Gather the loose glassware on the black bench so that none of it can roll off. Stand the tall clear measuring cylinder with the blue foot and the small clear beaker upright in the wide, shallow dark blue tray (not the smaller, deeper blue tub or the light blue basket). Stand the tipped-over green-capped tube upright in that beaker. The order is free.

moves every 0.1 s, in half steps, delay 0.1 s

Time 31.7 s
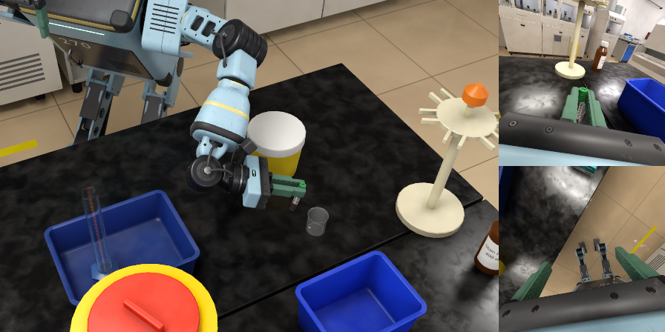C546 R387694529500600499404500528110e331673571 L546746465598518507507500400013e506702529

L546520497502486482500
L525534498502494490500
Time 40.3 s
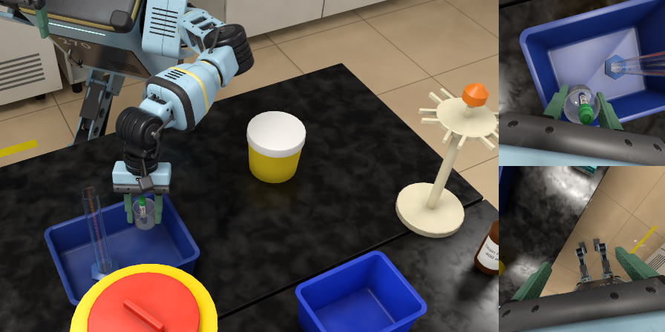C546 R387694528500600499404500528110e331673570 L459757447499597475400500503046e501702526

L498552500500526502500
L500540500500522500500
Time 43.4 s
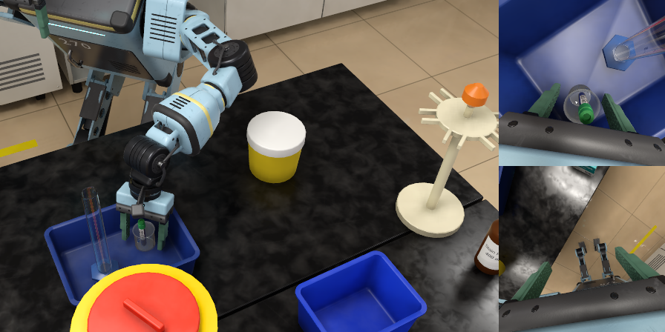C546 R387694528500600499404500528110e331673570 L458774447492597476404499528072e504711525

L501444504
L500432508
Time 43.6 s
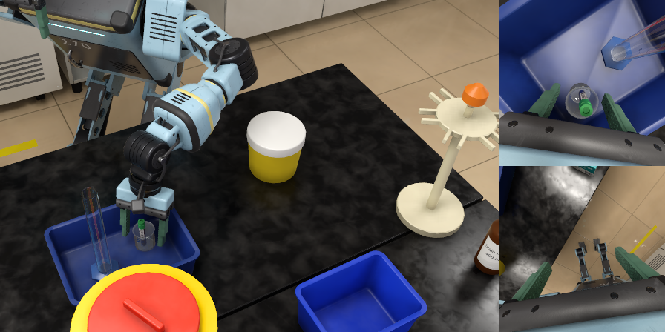C546 R387694528500600499404500528110e331673570 L458769447492597475404500528072e504709525

L501426515
L503432532
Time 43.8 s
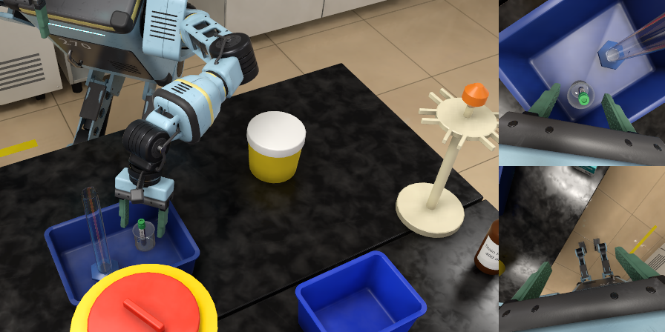C546 R387694529500600499404500528110e331673570 L458762448492597475404499528072e504706526

L504444550
L504458569
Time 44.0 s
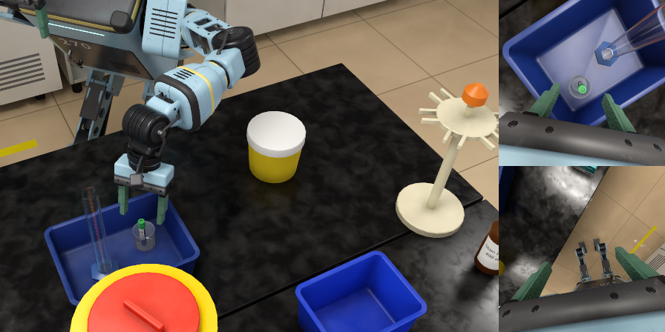C546 R387694528500600499404500528110e331673570 L458754451492597475404500528072e506703529

L504468583
L504476583
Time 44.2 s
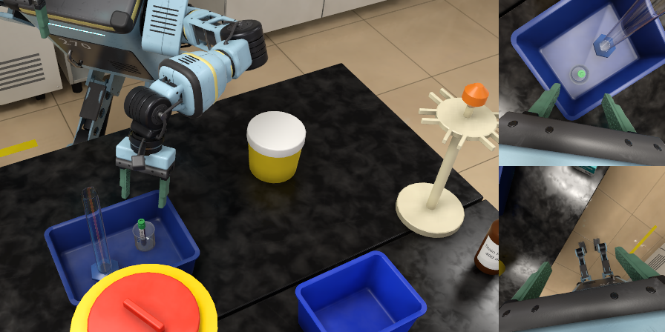C546 R387694529500600499404500528110e331673570 L459749459492597475404500528072e511700533

L503480573
L502488552
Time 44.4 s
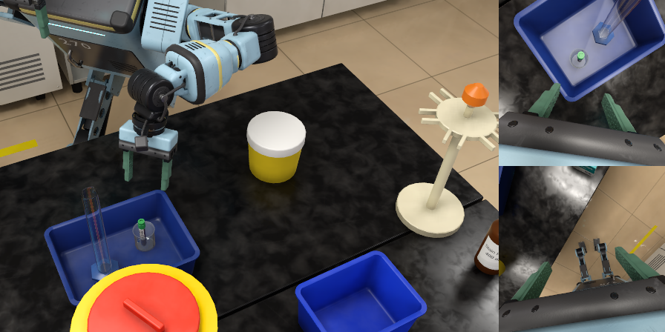C546 R387694529500600499404500528110e331673570 L459746468493596475404500528072e517699538

L500494533
L501498515
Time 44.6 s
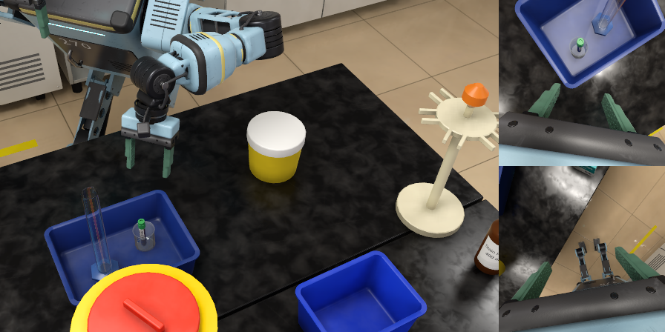C546 R387694529500600499404500528110e331673570 L460744474493596475404500528072e520699541

hold
L500500500
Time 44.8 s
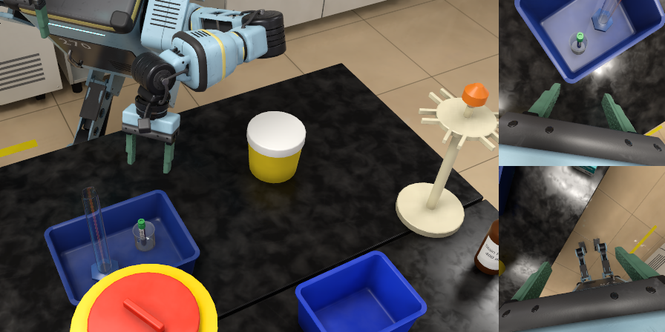C546 R387694529500600499404500528110e331673570 L460744476493597475404500528072e521699542

hold
hold
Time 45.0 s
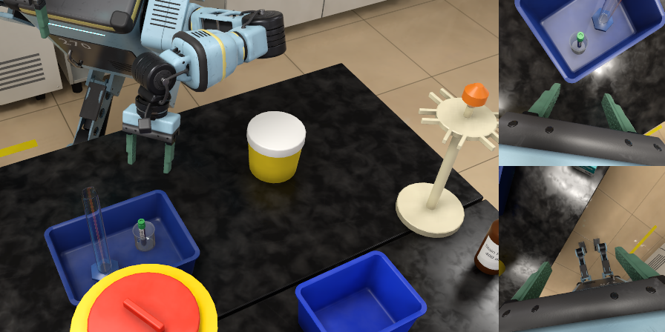C546 R387694529500600499404500528110e331673570 L460744476493597475404500528072e521699542

hold
hold
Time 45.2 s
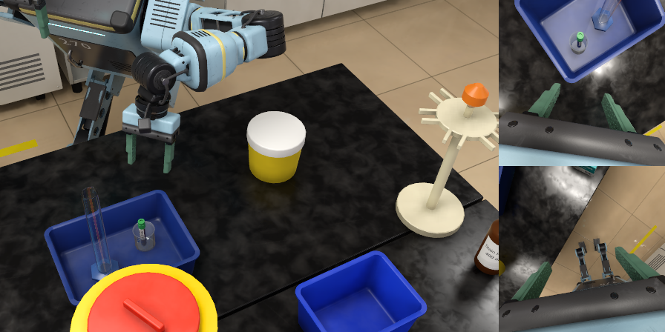C546 R387694529500600499404500528110e331673570 L460744476493597475404500528072e521699541

hold
hold
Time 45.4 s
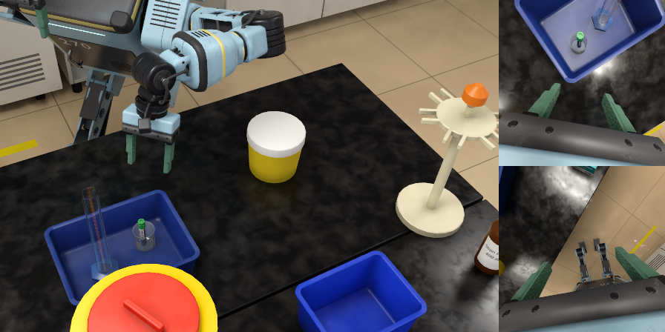C546 R387694529500600499404500528110e331673570 L460744476493597475404500528072e521699541

hold
hold
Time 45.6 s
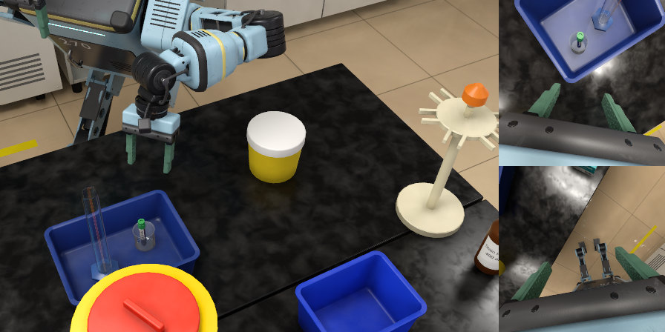C546 R387694529500600499404500528110e331673570 L460744476493597475404500528072e521699541

done
